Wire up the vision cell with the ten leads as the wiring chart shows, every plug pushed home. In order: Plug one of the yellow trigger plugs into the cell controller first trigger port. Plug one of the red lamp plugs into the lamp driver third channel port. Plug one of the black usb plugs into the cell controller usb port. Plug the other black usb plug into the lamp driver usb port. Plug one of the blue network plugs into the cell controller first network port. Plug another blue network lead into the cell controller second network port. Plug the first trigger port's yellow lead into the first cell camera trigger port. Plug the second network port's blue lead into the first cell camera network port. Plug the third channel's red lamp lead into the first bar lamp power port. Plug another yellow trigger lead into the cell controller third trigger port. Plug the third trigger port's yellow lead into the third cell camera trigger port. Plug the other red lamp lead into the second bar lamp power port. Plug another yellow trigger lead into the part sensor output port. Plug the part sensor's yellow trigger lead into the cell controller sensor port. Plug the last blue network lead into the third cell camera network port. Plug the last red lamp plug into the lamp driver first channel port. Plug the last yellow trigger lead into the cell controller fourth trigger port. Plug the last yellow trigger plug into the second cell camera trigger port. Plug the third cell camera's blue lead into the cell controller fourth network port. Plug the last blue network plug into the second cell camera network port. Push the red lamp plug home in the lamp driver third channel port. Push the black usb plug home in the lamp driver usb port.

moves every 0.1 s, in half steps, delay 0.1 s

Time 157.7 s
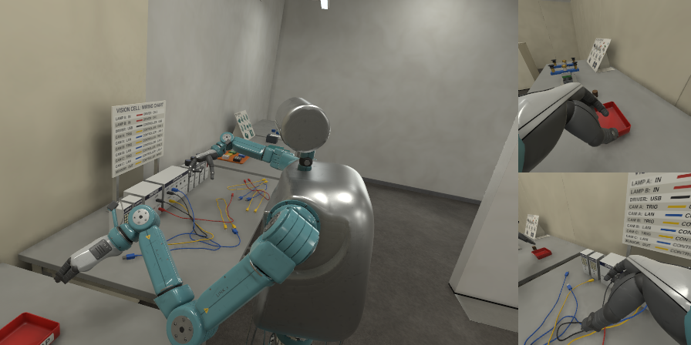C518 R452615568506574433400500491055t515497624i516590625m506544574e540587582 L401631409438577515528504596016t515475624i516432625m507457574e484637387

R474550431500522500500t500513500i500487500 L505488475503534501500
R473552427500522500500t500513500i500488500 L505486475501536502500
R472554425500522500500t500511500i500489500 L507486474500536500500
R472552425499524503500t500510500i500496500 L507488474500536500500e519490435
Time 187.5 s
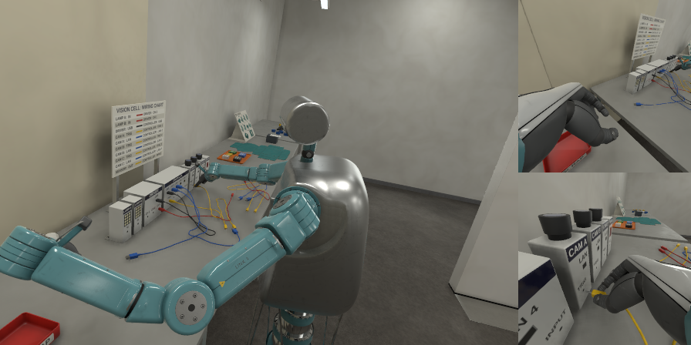C518 R437658650440578517527500596001t516536624i518557625m507546563e526609591 L415612400536574556584500446016t515475624i516432625m507457574e482605368

R491502501
R491500501
R492500503
hold
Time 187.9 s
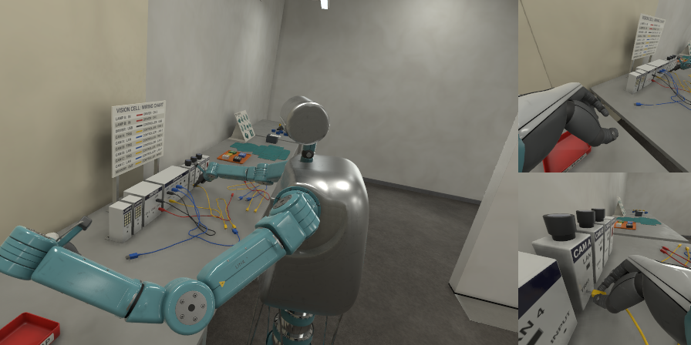C518 R436658651440578517527500596001t516536624i518557625m507546563e524609590 L415612400536574556584500446016t515475624i516432625m507457574e482605368

R497500499
Rt503516494i501484493
Rt503519493i502480491
Rt504522491i503477489
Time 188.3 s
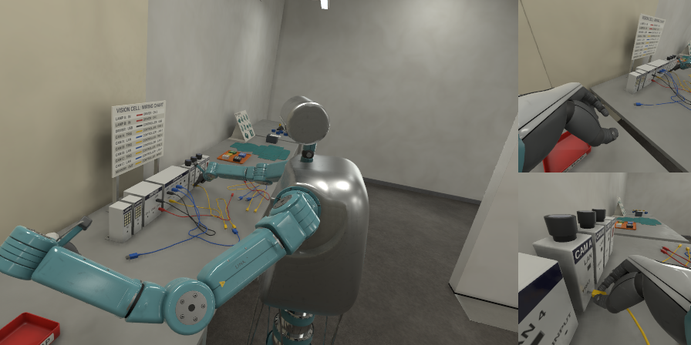C518 R435658651440578517527500596000t516536624i517557625m507546563e523609589 L415612400536574556584500446016t515475624i516432625m507457574e482605368

Rt503515495i503485494
Rt503517494i503483493
R497500499t503521492i503480491
R493500500t504525490i504477489
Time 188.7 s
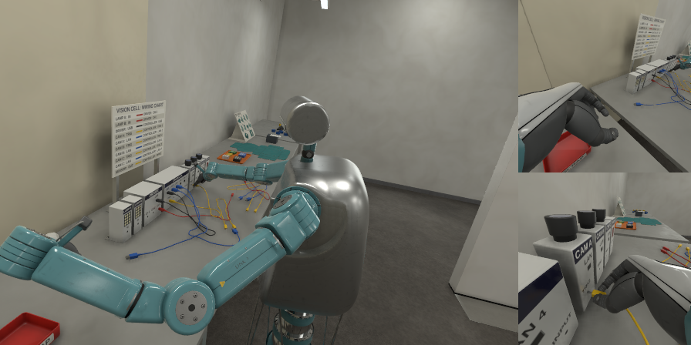C518 R435658651440578517527500596001t517536624i517557625m507546563e523609589 L415612400536574556584500446016t515475624i516432625m507457574e482605368

R490500499t504528488i506474487
R487502499t504530485i506471484
R486502500t505532484i507469483
R484500498
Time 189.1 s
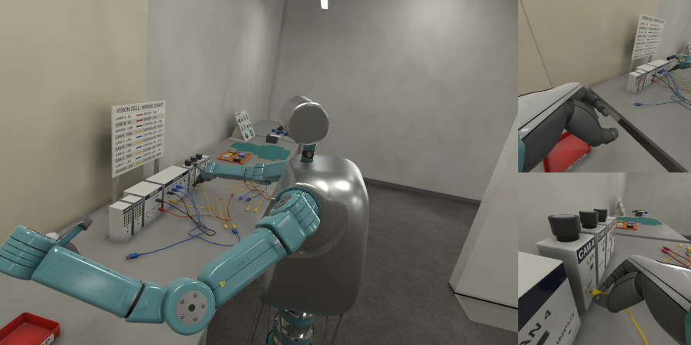C518 R434658651440578517527500596000t516537624i516557625m507546563e521608588 L415612400536574556584500446016t515475624i516432625m507457574e482605368

R484500498
R482500498
R482500498
hold
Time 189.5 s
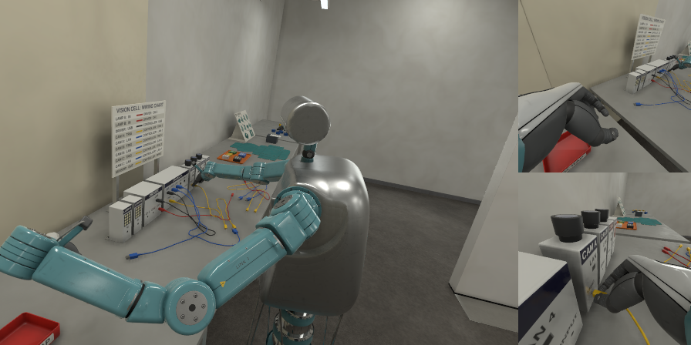C518 R433658651440579517527500596000t516537623i516557625m507546563e518608587 L416611400536574556584500446016t515475624i516432625m507457574e482605368

hold
R496500498
R502500499t504524489i505476488
R502500499t501508497i501491497
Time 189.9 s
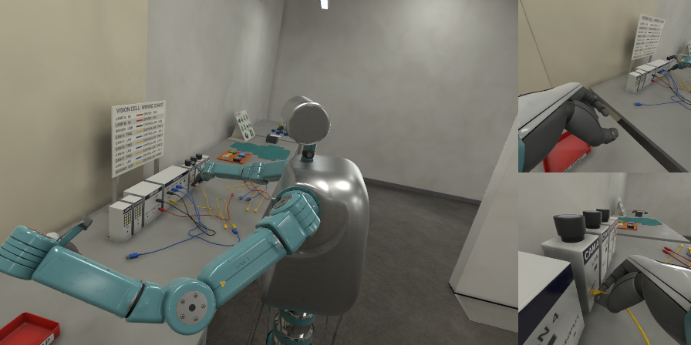C518 R432658651440578517527500596000t516537623i516557625m507546563e518608586 L415611400536574556584500446016t515475624i516432625m507457574e482605368

R500500500500500500500t499500500i500501500
Rt499499500i500501500
Rt500498500i500501500
R500500500t500498500i500501500
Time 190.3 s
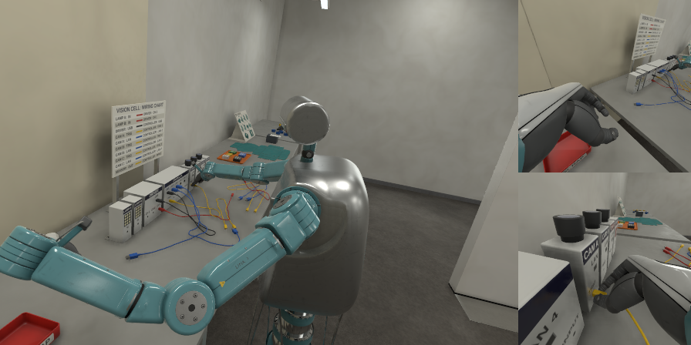C518 R432658651440578517527500596002t516536624i516560625m507546563e519608587 L415612399536574556584500446016t515475624i516432625m507457574e482605367

Rt500494500i500505500m500499502
Rt500493500i500507499m500498506
Rm500499504
Ri500502500m499499507
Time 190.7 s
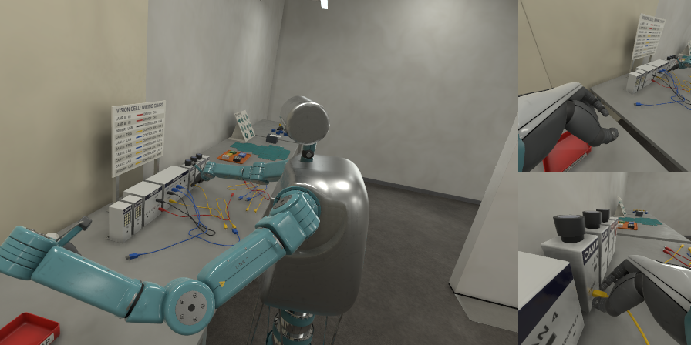C518 R432658651440578517527500596010t516530624i516565625m507544566e519608587 L415612399536574556584500446016t515475624i516432625m507457574e482605368

R503498501t500499501m499501504
R507492500m500500502
R512482497m500500502e526494521
R522468486500498500500m500500502
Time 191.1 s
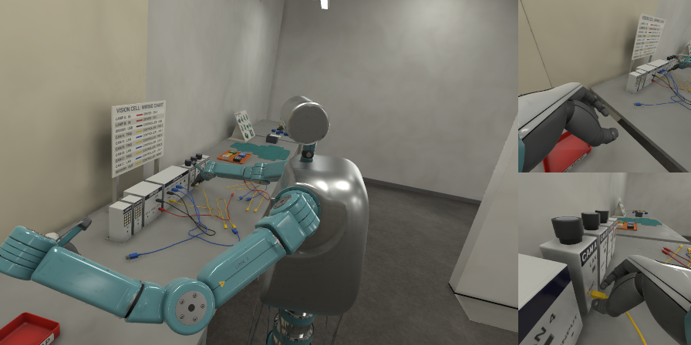C518 R433657651440578517527500596013t515527625i516566625m506544570e520608588 L415612400536574556584500446016t515475624i516432625m507457574e482605368

R526458471500496500500
R523456444500490500500m500500502
R512460420500484500500t499498500i499502500m500500502
R501470403500482500500
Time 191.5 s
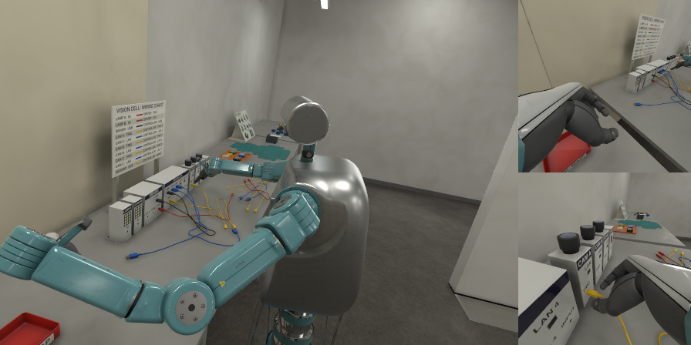C518 R438648642439578515522499597012t515528625i516566625m506544573e532607595 L415612400536574556584500446016t515475624i516432625m507457574e482605368

R494478396498482501500t500498500m500500501
R487484393498480501500e512500504
R487486393498480501500e504500502
R487486393498480501500e498504497
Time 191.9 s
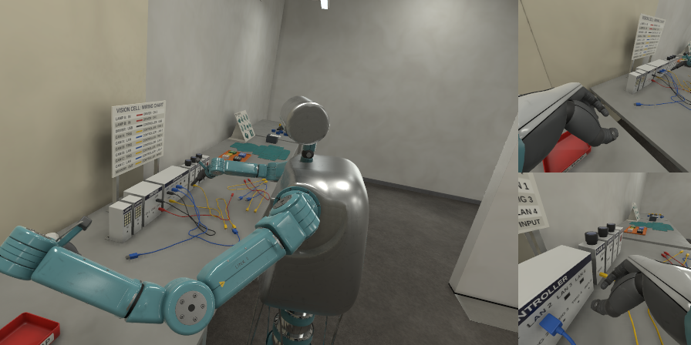C518 R437643620437577506509499600015t515526625i515568625m506544574e538607597 L415612400536574556584500446016t515475624i516432625m507457574e481605368

R487486393498480501500
R487488393500480500500
R486490392500480500500
R486492392498480501500e478514485
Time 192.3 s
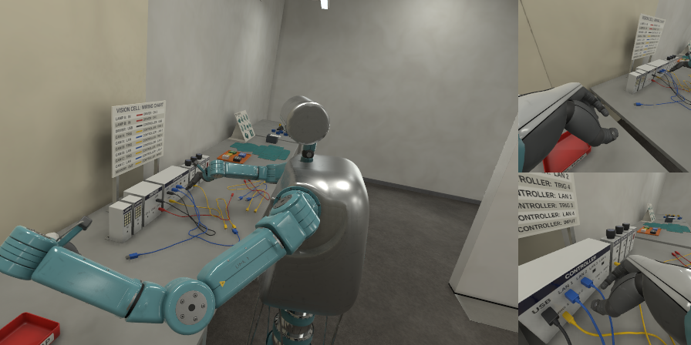C518 R434641597436577497495499600015t515526625i515568625m506544574e536609596 L415612400536574556584500446016t515475624i516432625m507457574e482605368

R487492393499480503500e475512483
R487496396499480503500
R487500393498480501500
R487502393500480500500
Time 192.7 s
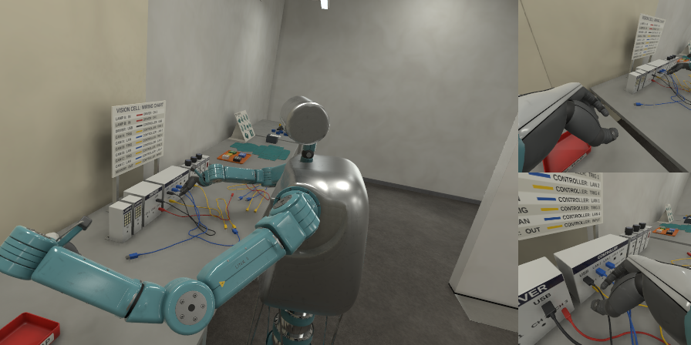C518 R432639574436576488480500598015t515526625i515568625m506544574e531612591 L415612400536574556584500446016t515475624i516432625m507457574e481605368

R487504393500480500500e464518466
R487506393498480501500e464516464
R487508396498480501500e465518461
R487512396498480501500e464520456
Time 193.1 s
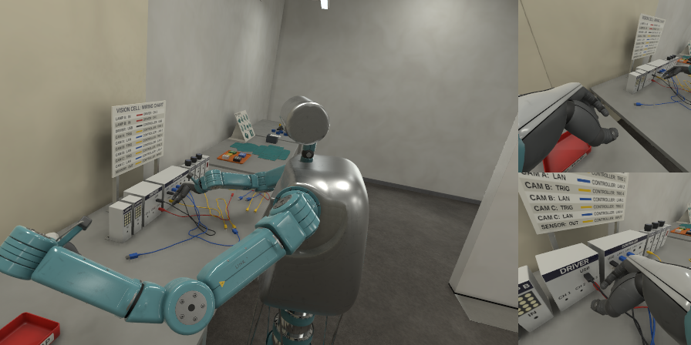C518 R429640551439576478466500594015t515526625i515568625m506544574e524617584 L415611400536574556584500446016t515475624i516432625m507457574e482605368

R487514393498482501500e465520454
R487514393499482503500e466518448
R488514395501480502500e468516447
R487516396500480500500e469514446
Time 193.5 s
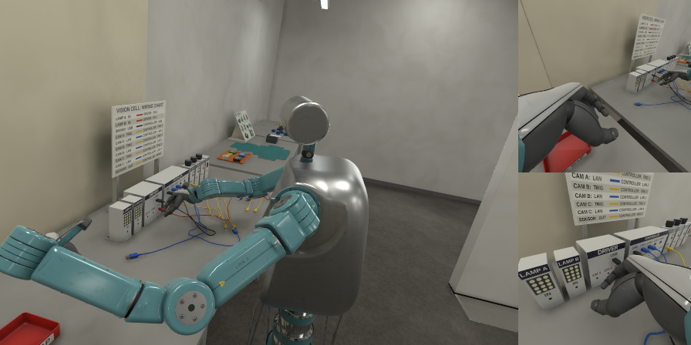C518 R427643528441575470454500589015t515526625i515568625m506544574e516621574 L415611400536574556584500446016t515475624i516432625m507457574e481605368

R487518396498480501500e470512443
R487522396498480501500e472512442
R485526400498482501500e474510443
R482532418498484501500e481508450
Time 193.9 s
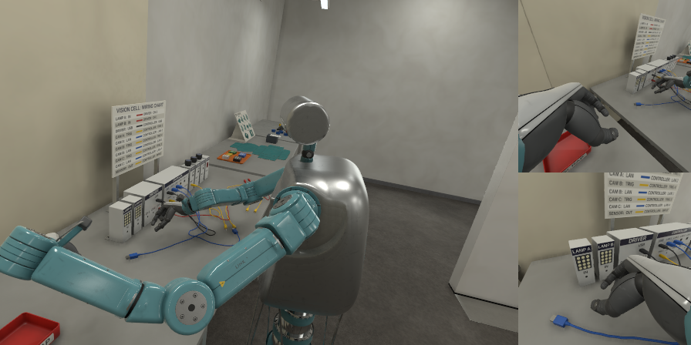C518 R424647505446575461441500581015t515526625i515568625m506544574e510624562 L415612400536574556584500446016t515475624i516432625m507457574e482605368

R483538442498488501500e489508462
R487538466500492500500
R489530483
R494516494
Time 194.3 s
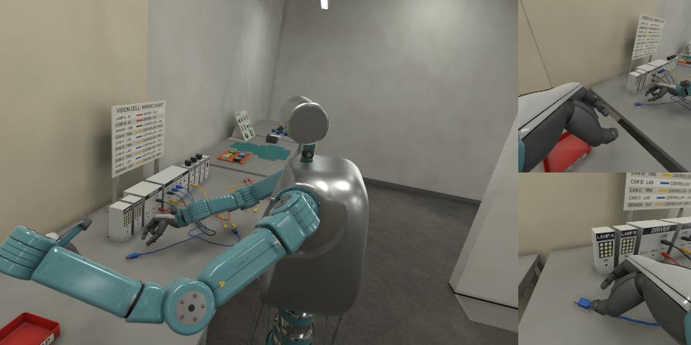C518 R421655494449575457435500576015t515526625i515568625m506544574e506626553 L415612400536574556584500446016t515475624i516432625m507457574e481605368

hold
hold
R500500500
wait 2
R490506492500502500500
R479512483500504500500
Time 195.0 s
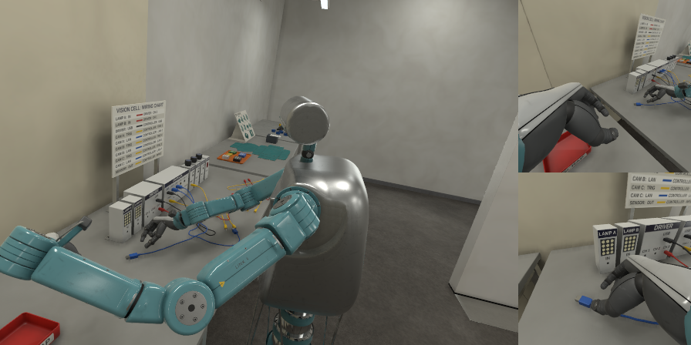C518 R420656493449575457435500576015t515526625i515568625m506544574e507626552 L415612400536574556584500446016t515475624i516432625m507457574e481605368

R474520474500504500500
R471528474498504501500
R479534483
R490534492500502500500
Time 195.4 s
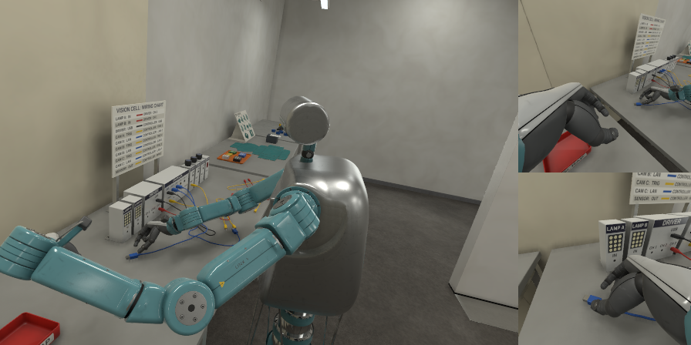C518 R415660489448574458437500578015t515526625i515568625m506544574e504626544 L415612399536574556584500446016t515475624i516432625m507457574e481605367

R498528497
R499518498
R500510500
hold
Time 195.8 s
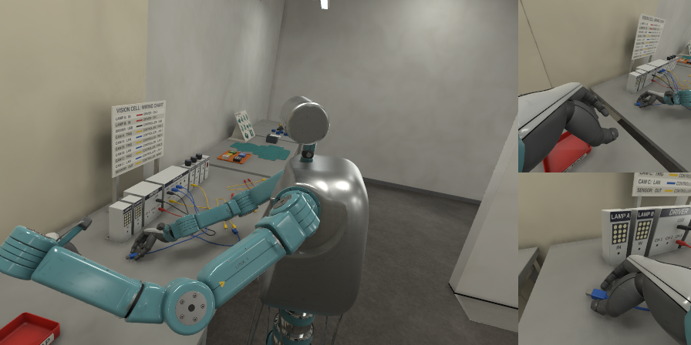C518 R413666488448574459438500579015t515526625i515568625m506544574e505627540 L415612400536574556584500446016t515475624i516432625m507457574e481605368

R500502500
Rt499504500i500498500
Rt499506500i500495500
hold
Ri500495500
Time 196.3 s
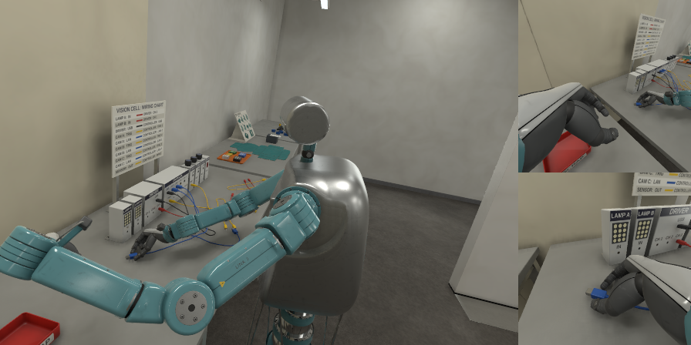C518 R414666487447574458438500579012t516528625i515567625m506544574e505627540 L415612399536574556584500446016t515475624i516432625m507457574e481605368

Rt500512496i502489497m500500499
Rt501523492i503479492m500500497
Rt502530488i505473488
Rt502525490i505476490m500500497
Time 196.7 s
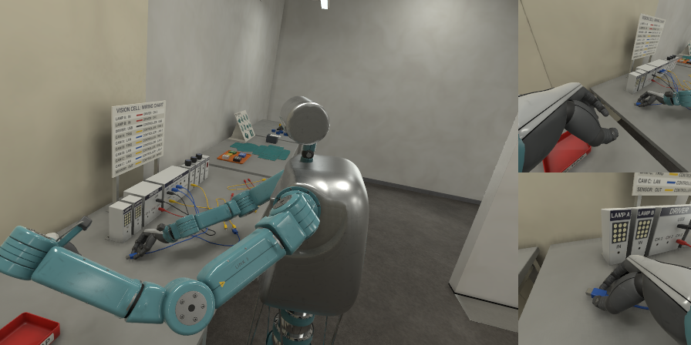C518 R413667487448574458438500579003t516534624i516561625m506544573e505627540 L415612400536574556584500446016t515475624i516432625m507457574e481605368

Rt501517494i503483494m500500497
Rt500514495i502486495m500500497
R500498500m500500497
R500494500m500500497
R500488500e494492506
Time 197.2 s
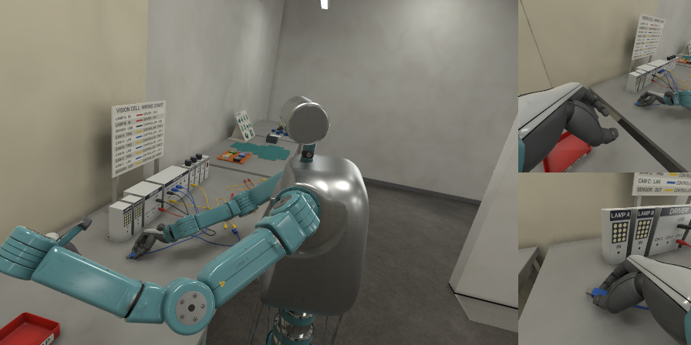C518 R414666487448574459438500579003t516535624i515561625m507544568e505627540 L415612400536574556584500446016t515475624i516432625m507457574e481605368

R500480500t501514495m500500497
R498470501
R500462500m500500497
R500458500
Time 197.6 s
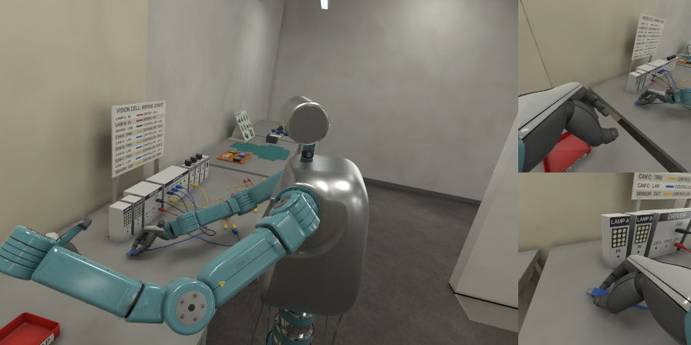C518 R413662488447574459438500579003t516534624i515561625m507544565e504626541 L415612400536574556584500446016t515475624i516432625m507457574e482605368

R500462500
R500472500
R500486500
hold
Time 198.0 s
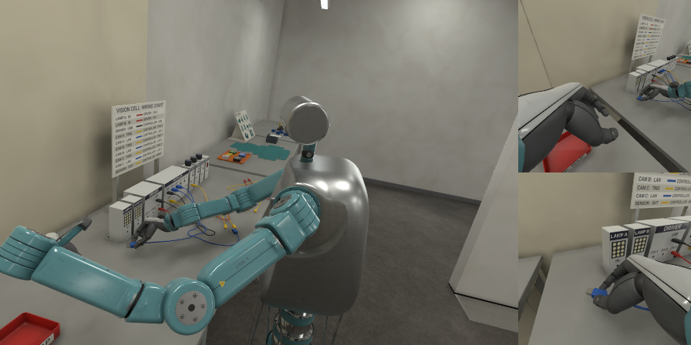C518 R414655488448574459438500579003t516534624i515561625m507544563e502624543 L415612400536574556584500446016t515475624i516432625m507457574e482605368

hold
hold
hold
R499500498
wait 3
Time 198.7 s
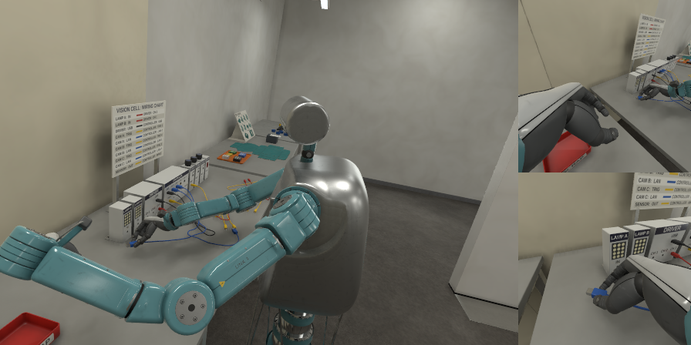C518 R413654487448574459438500579003t516534624i515561625m507544563e502624542 L415612400536574556584500446016t515475624i516432625m507457574e481605368

hold
R517494508500502500500e504500517
R538488518500506500500
R555484529500508500500
R562482533500510500500t502518494i503483494m500501499
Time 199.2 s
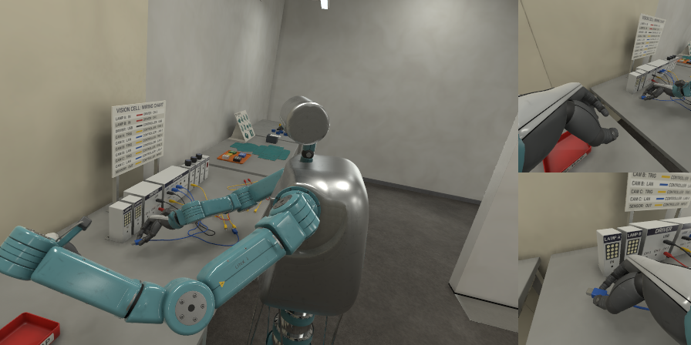C518 R419652490446574460440500580003t516534624i515561625m507544563e503625545 L415612400536574556584500446016t515475624i516432625m507457574e482605368

R573476543500512500500t503521492i504479492
R582474552500514500500t503524490i504476490e534512552
R581478564502514499500t503527488i505473487
R573482574502514499500t504530486i503470485
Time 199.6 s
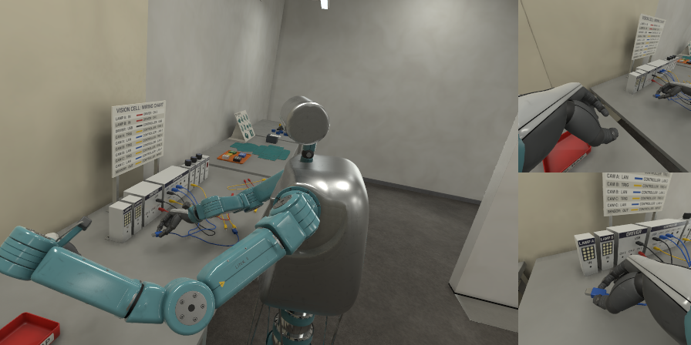C518 R434647500443574465447500585003t516535624i521560625m507545562e510628555 L415612399536574557584500446016t515475624i516432625m507457574e482605368

R562486584500514500500t506531485i500469483e547502565
R553490592500514500500t508531485e548494569
R545494597502514499500i506469484e551488570
R542496600502514499500e557484568
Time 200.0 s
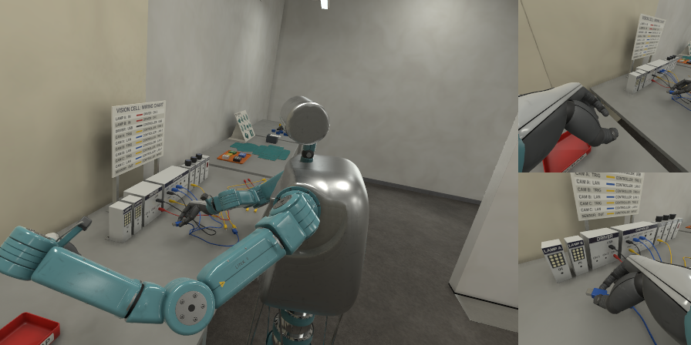C518 R447644518439574470456500590003t516535624i516560625m507545562e520629569 L415612400536574557584500446016t515475624i516432625m507457574e482605368

R540496598502514499500t504529486i505472486e561478568
R542496597500514500500t502522491i504479491m500500499e563472566
R539494596500514500500t500514495i502486495e563466564
R533494598500514500500t499513496e566458560
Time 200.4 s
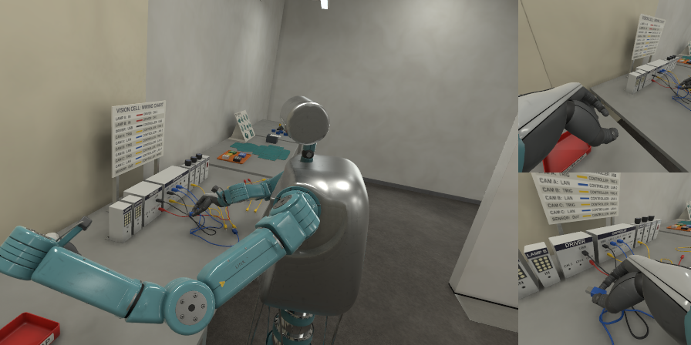C518 R456643539437574477465500594003t519535624i517561625m507545562e533624584 L415612400536574557584500446016t515475624i516432625m507457574e482605368

R528496601502514499500e565450558
R522496603502512499500i502486495m500500501e561442553
R515494603502512499500
R510492603500514500500
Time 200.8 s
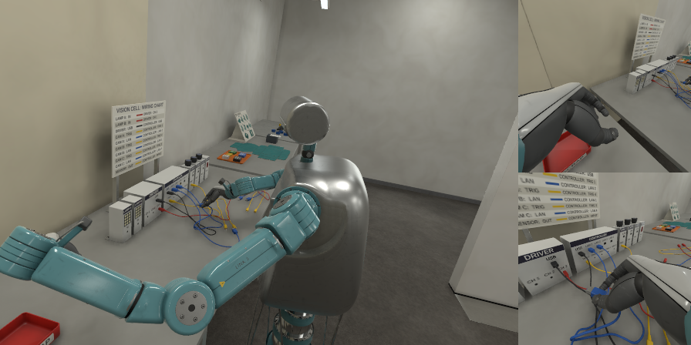C518 R461642561435574483474499597004t518534624i516561625m507545562e547614596 L415612400536574557584500446016t515475624i516432625m507457574e482605368

R509492604500514500500
R507494605500514500500
R509494604500514500500
R510494603502514499500
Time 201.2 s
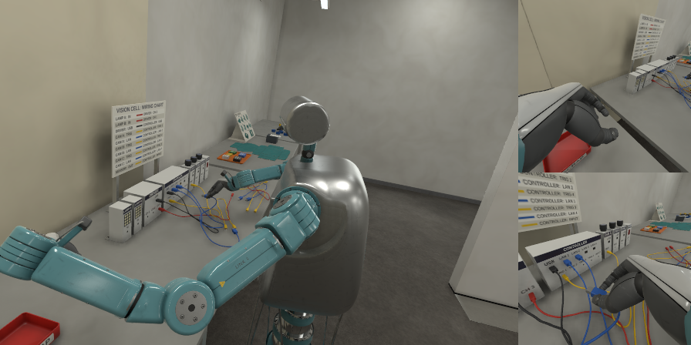C518 R463641584434574490484499599004t518534624i516561625m507545562e558601603 L415612400536574557584500446016t515475624i516432625m507457574e482605368

R512494605502514499500
R510492606500512500500
R507492605500512500500
R506494604500514500500
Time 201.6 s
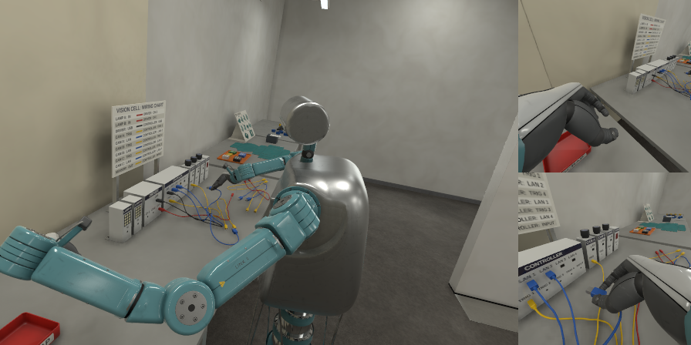C518 R465639607433574496493499600004t518534624i516561625m507545562e565590606 L415612400536574556584500446016t515475624i516432625m507457574e482605368

R502494604502514499500t500516494i503484494
R499494604502514499500t500520492i504481492
R497494605500514500500t499516494i503484494
R497496605500514500500t500519493i503481493
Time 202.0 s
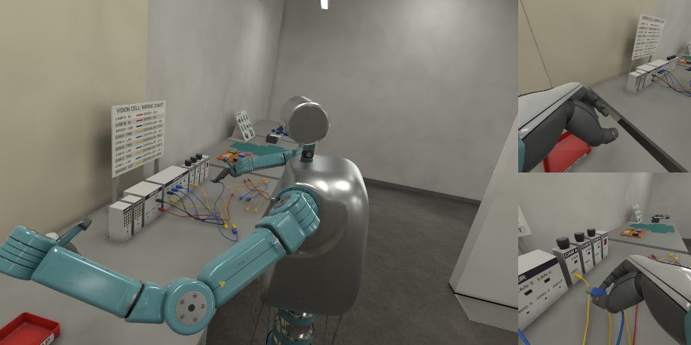C518 R465638629434575503503499600003t518535624i517561625m507545562e566585607 L415612400536574556584500446016t515475624i516432625m507457574e482605368

R494494604501514502500t501523491i503478491e478514500
R484494599503514501500t502526489i504475489
R455496573503514501500t502529487i502472486
R428502540500516500500t505532485i499469483
